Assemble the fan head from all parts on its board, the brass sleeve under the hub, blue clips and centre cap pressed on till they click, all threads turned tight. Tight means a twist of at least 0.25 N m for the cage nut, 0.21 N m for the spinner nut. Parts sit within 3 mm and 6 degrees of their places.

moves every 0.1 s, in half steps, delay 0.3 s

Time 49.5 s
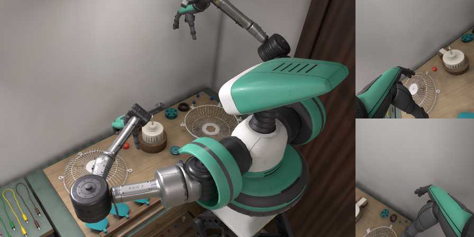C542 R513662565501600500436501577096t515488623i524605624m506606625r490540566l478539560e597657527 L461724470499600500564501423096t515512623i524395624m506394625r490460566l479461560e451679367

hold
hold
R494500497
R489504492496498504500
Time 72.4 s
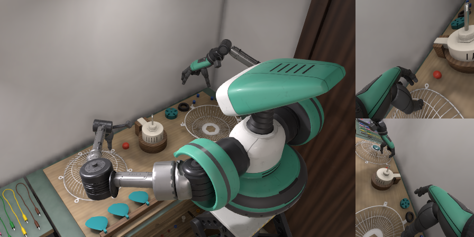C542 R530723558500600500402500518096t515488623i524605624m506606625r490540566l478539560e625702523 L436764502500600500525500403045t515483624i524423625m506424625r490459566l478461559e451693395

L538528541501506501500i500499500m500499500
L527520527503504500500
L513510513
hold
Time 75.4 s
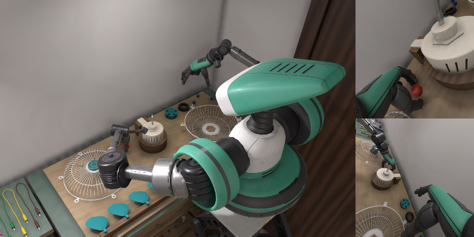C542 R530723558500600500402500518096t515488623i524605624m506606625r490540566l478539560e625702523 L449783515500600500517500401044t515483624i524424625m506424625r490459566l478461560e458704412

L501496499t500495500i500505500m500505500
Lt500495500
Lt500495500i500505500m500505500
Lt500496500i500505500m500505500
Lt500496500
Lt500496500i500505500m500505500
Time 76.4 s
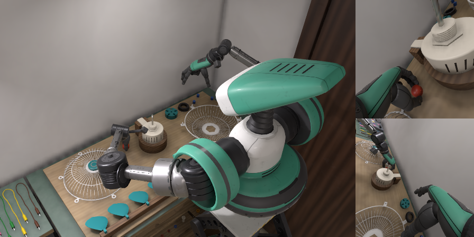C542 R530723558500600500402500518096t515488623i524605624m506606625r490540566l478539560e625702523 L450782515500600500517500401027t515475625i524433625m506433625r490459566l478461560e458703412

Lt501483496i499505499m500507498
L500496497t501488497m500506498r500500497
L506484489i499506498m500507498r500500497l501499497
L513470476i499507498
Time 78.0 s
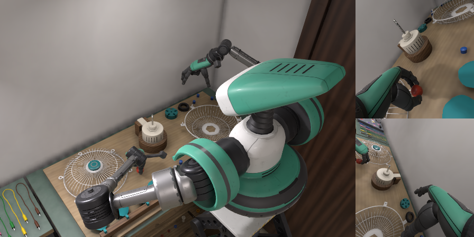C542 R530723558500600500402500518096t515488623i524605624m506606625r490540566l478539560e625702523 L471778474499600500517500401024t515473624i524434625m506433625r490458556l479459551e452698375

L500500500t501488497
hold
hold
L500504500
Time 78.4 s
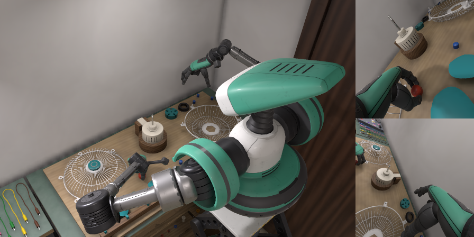C542 R530723558500600500402500518096t515488623i524605624m506606625r490540566l478539560e625702523 L472781472500600500517500401025t515474624i524434626m506433625r490457556l478458551e453699372

L500510500
L500512500
L500510500
L500500500
Lt501486496i499506498
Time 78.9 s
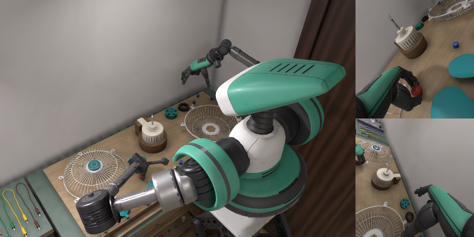C542 R530723558500600500402500518096t515488623i524605624m506606625r490540566l478539560e625702523 L472782472500600500517500401025t515474624i524434626m506433625r490457556l478458551e453700372

hold
hold
Lt501486497
hold
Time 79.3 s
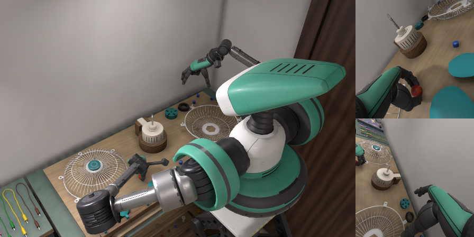C542 R530723558500600500402500518096t515488623i524605624m506606625r490540566l478539560e625702523 L472783472500600500517500401025t515474624i523434626m506434625r490457556l478458551e453700372

Ri500498501 Lt501487497
R508506503500496500500t500506501i500491501m500494500 Lt500494498i500503499m500503499
R523518506500488500500t500511501i500486501m500488500 L500498500t500500499i500499500m500499500
R540534511500480500500t500511501i500488500m500488500 Lt500501500
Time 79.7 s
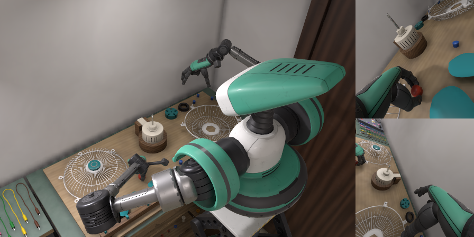C542 R530723558500600500402500518096t515488623i524605624m506606625r490540566l478539560e625702523 L472783472500600500517500401025t515474624i523434625m506434625r490457556l478458551e453700372

R555548516500472500500t500513500i500490499m500488500 Lt500501500i500498500m500498500
R564554518500468500500t500513500i500489500m500488500 L500498500t500502500i500498500m500498500
R566558518500466500500t500513500i500488500m500488500 L500496500t500503500i500497500m500497500
R566558518500466500500t500513500i500487500m500488500 Lt500507500i500492500m500493500r500502503l500501501
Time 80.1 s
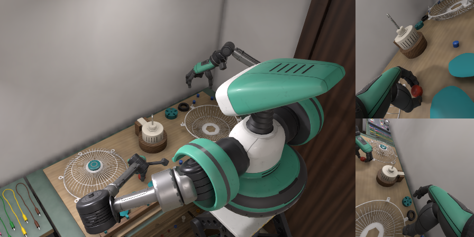C542 R536728560500600501400500507079t515499624i524591625m506595625r490540566l478539560e629703522 L472783472500600500517500401028t515476624i524433625m506432625r490457556l478458551e453700372

R566560518500466500500t500511500i500488500m500488500 L500498500r500502506l500502505
R565558520500464500500t500510500i500495500m500488500 L500488500t500504500m500495500r500501504l500501504
R566558518500464500500t500508500i500495500m500495500 L500470500r500499505l500500505
R566558518501466499500t500502500m500495500 L513460513500506500500r500500505l501501504
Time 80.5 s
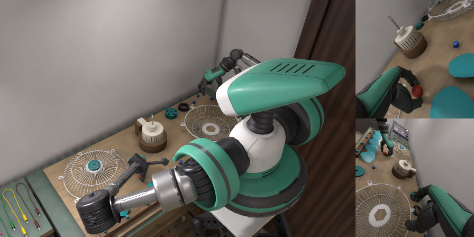C542 R550740564500600500402500482049t515514624i524576625m506580625r490540566l478539560e636704519 L472782472500600500517500401038t515480624i524427625m506427625r490459557l478459551e453700372

R568560520501466499500t500503500 L533458533500518500500r500501505l501501504
R565558520500466500500t500505499i500497500m500496499l501500499 L548462551500526500500
R561556518500466500500t501518496i499491498m500491497r500500497l501500497 L557466562499532499500
R552546516501472499500t500504499i500498499m500498499r500499500l501500500 L561472566499534499500
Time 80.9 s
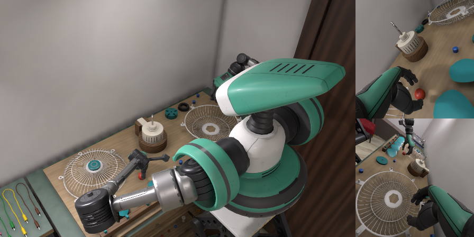C542 R565753568500600501409500458033t515522624i524570625m506571625r490540566l478539560e638705517 L474776473499600500513500401044t515483624i524424625m506424625r490459564l478461558e453698372

R538534510500480497500t500496501i500502500m500502501r500500501l500500501 L564472566501534499500e499496578
R523518506501488499500 L565472565501534499500e501492581
L564472566501534499500e507492583
L564474566500534500500
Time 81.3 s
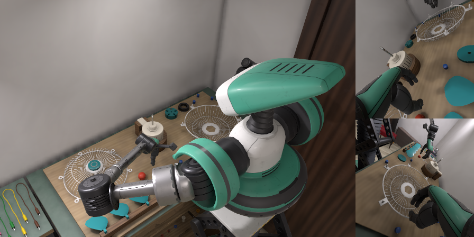C542 R577764571499600500421499439017t516532622i523565624m506565624r490540565l479539559e635708518 L486769487500600499490499401044t515483624i524424625m506424625r490460566l479461559e451698385

L565474568500534500500
L565476568501536499500
R500500500 L565480568503536500500
L565488568503534500500
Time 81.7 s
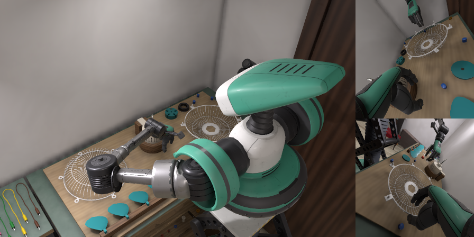C542 R579765571500600500423500436029t515525624i523569625m506569625r490540566l479539560e634708518 L500763501500600499465499406044t515483624i524424625m506424625r490460566l479461559e453697402

L565498568501534499500
L564508566500534500500e559512579
L561514564501532501500e566514575
L551514554503526500500e561516558
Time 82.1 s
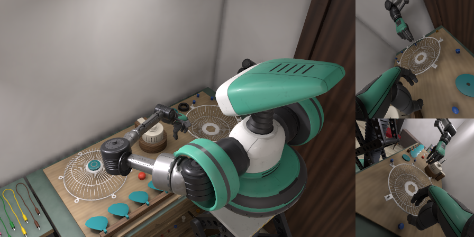C542 R579766572500600501423500436029t515525624i523569625m506569625r490540566l479539560e634708518 L515760515500600500442500419044t515483624i524424625m506424625r490460566l479461559e460697420

L538512538501520499500e549514541
L521508521501512499500
hold
L499498501501500501500
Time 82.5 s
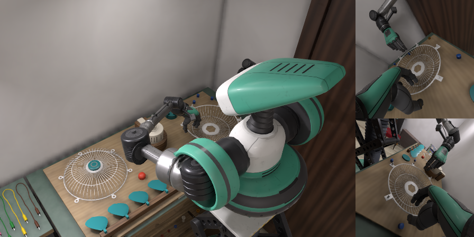C542 R579766572500600500423500436029t515525624i523569625m506569625r490540566l479539560e633708518 L527763528500600499425500434044t515483624i524424625m506424625r490460566l479461559e473700436

L499498499
hold
hold
hold
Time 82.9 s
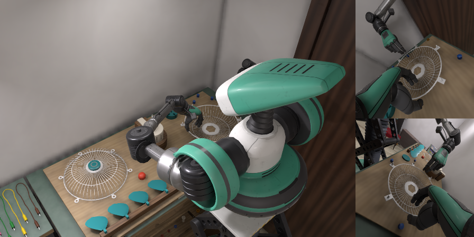C542 R579766571500600500423500436029t515525624i523569625m506569625r490540566l479539560e633708518 L528763530500600500423500436044t515483624i524424625m506424625r490460566l479461559e478701439

R501500501
hold
hold
R501502499 L500502500
R501514496499500499500 L500516497t500495500i500505500m500505500
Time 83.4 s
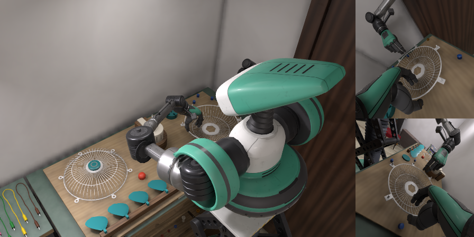C542 R579766572500600500423500436029t515525624i523569625m506569625r490540566l479539560e633708518 L529763530500600500423500436044t515483624i524424625m506424625r490460566l479461559e477701439

R500528492 L499530496
R499538493 L499540496m500505500
R500542497 L500542497t500496500i500503500m500503500
R500538500 L500538497t500498500i500501500m500501500
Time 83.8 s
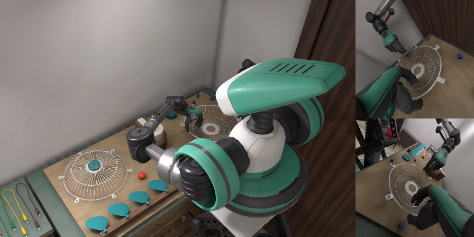C542 R579767571500600500423500436029t515525624i523569625m506569625r490540566l479539560e633708518 L528765529500600500423500436042t515482624i524425625m506424625r490460566l479461559e478702439

R500530500 L500530500t501493499i500504499m500503499r500500498l500500499
R500516500 L500518500t500501500i500499500m501500500r500500501l500500501
Lt501495499i500503499m500503499r500500499l501500500
Lt500502501i500499501m500500501r500500501l500500501
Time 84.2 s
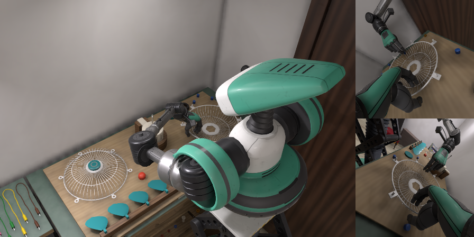C542 R579775570500600500423500436029t515525624i523569625m506569625r490540566l479539560e631711517 L528773529500600500423500436032t515477624i524430625m506430625r490460566l479461559e480706439

Lt500495500i500502500m500502500l500500499
Lt501490498i499504500m500504499r500500497l500500498
Lt500502500i500499500m500499500r500500501l501500500
Rt500506500i500497500m500495500 Lt500499501i500504501m500504501r500500501l500500501
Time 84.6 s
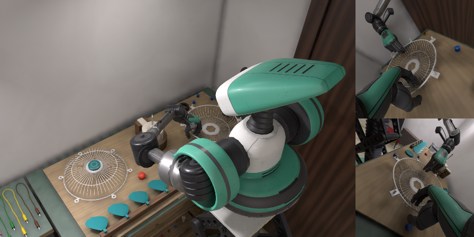C542 R579777570500600500423500436029t515525624i523569625m506569625r490540566l479539560e630712517 L528776529500600500423500436028t515474624i524431625m506431625r490460566l479461559e481707439

Lt499501501m500503501
Ri500496500m500495500 Li500505500l500500501
Rt500504500i500496500m500495500 Lt500496500i500507500m500506500
Rt500504500m500495500 Lt500496500i500507499m500505500
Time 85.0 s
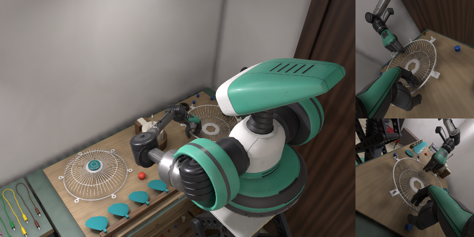C542 R579778571500600500423500436025t515527624i523567625m506567625r490540566l479539560e630712517 L528776529500600500423500436023t515472624i524434626m506434625r490460566l479461559e481707439

Rt500504500i500496500m500495500 Li500506500m500505500
Rt500504500i500496500m500495500 Lt500496500i500506500m500506500
Rt500504500i500496500m500495500 Lt500496500i500505500m500505500
Rt500504500i500496500m500495500 Lt500496500i500506499m500506499
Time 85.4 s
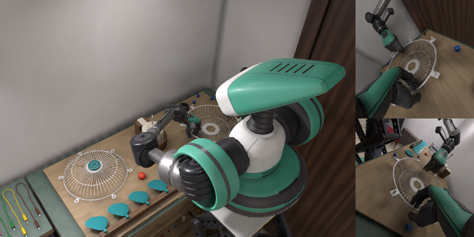C542 R579777571500600500423500436014t515533624i523563625m506560625r490540566l479539560e630712517 L528776529500600500423500436011t515467624i524442626m506440626r490460566l479461560e481707439

Rt500504500i500496500m500495500 Lt500496500i500502499m500505499
Rt499504500i500496500m500499500 Lt500499499i500502499m500501499
Rt499501500i500496500 Lt501492497i499505498m499503498r500500499l500500499
Rt500500499i500496500 Lt501485494i498509497m499506497r500500497l501500497
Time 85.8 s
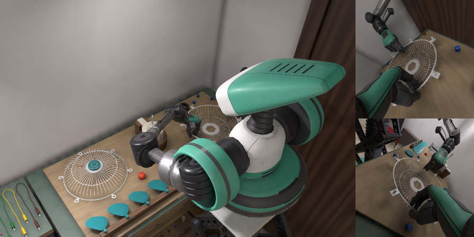C542 R579777571500600500423500436004t516537624i523558625m506555626r490540566l479539560e630712517 L528776529500600500423500436002t515464624i524446626m507446625r490460566l479461560e481707439

Rt500503499i500499500m500498499 Lt502480492i497510496m499508496
Rt501511497i499497499m500494498r500500499l500500499 Li497510496r500500497
Rt501518494i498494497m500491496r500500497l501500497 Lt502482493r500500497l501500497
Rt502522492i498491496m499489495
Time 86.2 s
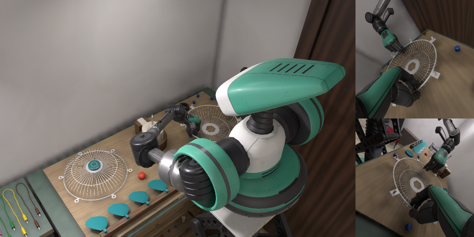C542 R579777570500600500423500436002t515537625i524555626m506555626r490540566l479539560e630712517 L528776529500600500423500436000t515462624i524447625m506448625r490460564l479461558e481707439

Rm499489494r500500497 Lr500500497
Rr500500497l501500497 Lr500500497l500500498
hold
Rr500500497
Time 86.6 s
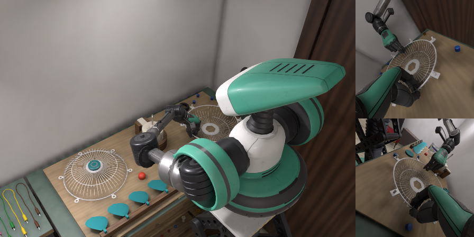C542 R579777571500600500423500436000t515540624i523554625m506554626r490540564l479539557e630712517 L528776529500600500423500436000t515462624i524448625m506448624r490460561l480461555e481707439

Rr500500497l500500498 Lr500499498l500499498
hold
R499490499r500501497l500500498 L499490499
R497474497 L496472499t501482493r499499499l500499499
R484456493 L484454496
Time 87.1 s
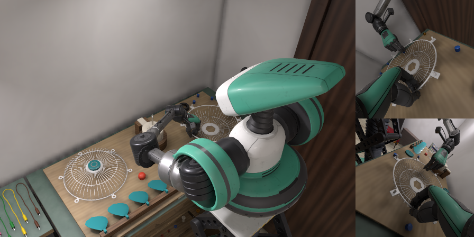C542 R579777571500600500423500436000t516540624i523554625m507554626r490540560l479539554e630712517 L528776529500600500423500436000t515462624i524448625m506448624r491460558l479461553e481707439

R469440486r500501499l500501499e511480506 L469440489e463466486
R456430482 L456432482r500498499l500499500
R451426479 L451428479
R451428479t501520492r499501499l500501499 L449428480
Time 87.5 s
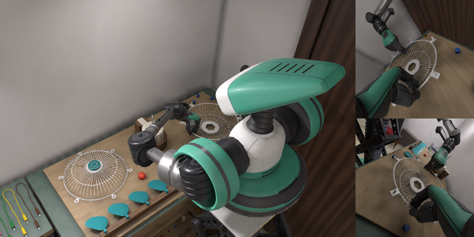C542 R578773570500600500423500436000t516540624i523554625m507554626r490541557l479539552e632711517 L527771529500600500423500436000t515462624i524448625m506448624r490459557l479459551e478705438

R451426482 L449426483
R451426482 L451426482
R449426480 L451426482e470462476
R451428479 L448426482e473462476
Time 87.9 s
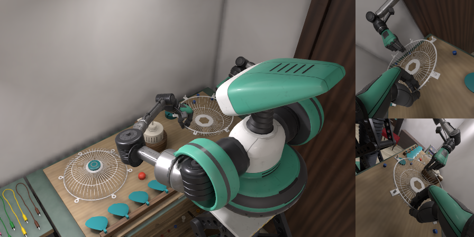C542 R568758566500600500423500436000t516540625i523554625m507554626r490542557l478540551e633707518 L517756525500600500423500436000t515462624i524448625m506448624r490457556l478458551e469698432

R448428479 L449428480e476466476
R443434477 L445434479
R438442475 L438440477
R429454472 L429454475
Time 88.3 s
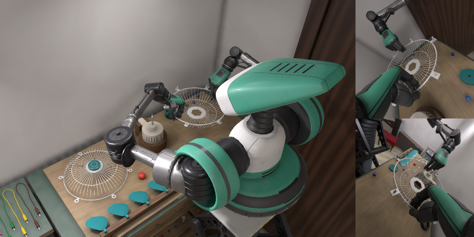C542 R557742562500600500423500436000t516540625i523554625m507554625r490542556l478541551e629705521 L506740521500600501423500436000t515462624i524448625m506448624r490457556l478458551e462691427

R422468470 L422468470
R418482469 L418482469
R417490467 L415492469e484494467
R417496467 L415500469e486492469
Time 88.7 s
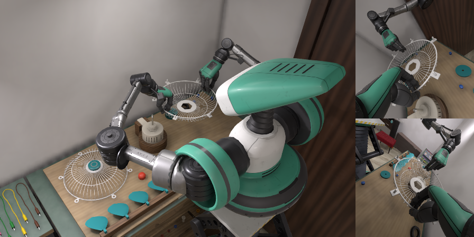C542 R544730557500600500423500436000t516540625i523554625m507554625r490542556l478541551e620704524 L493728516500600500423500436000t515462624i524448625m506448624r490457556l478458551e458686420

R417498467 L415500469
R417500467 L415500469
R417502467e439492496 L418500469
R434514473t500520491r500501500l500501500 L435514475
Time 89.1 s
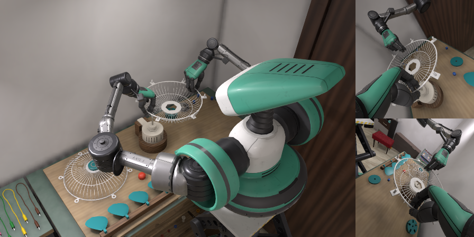C542 R526727550500600500423500436000t516540625i523554625m507554625r490542556l478541551e607704525 L475725509500600500423500436000t515462624i524448625m506448624r490457556l478458551e454685413

R462536484 L462538484
R486556494 L486558494
R500560500 L500560500
R501554501 L503554500
